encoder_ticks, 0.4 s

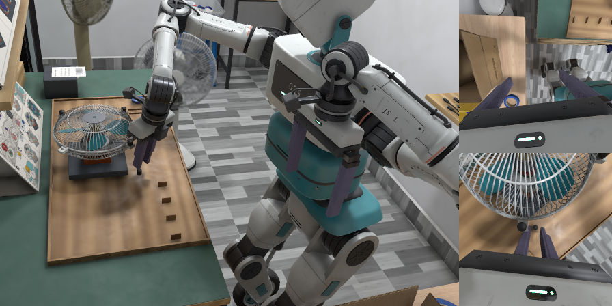R joints 105 38 -113 109 -95 82 -50, 461 -216 60, 12 -22 -97, -87 -49 0, 24. L joints 137 67 -93 123 130 -112 64, 281 279 307, 0 0 -100, 0 -100 0, 128. Torso joints 334. Base. Camera 788 803 865, -42 -70 -58, -89 45 10
3239,2480,758,3283,971,2982,1483,24,3604,2805,995,3447,3522,772,2777,128,334,0,0,2048

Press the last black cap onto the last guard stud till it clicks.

3214,2482,745,3273,944,2961,1482,24,3604,2805,995,3447,3522,773,2777,128,334,0,0,2048
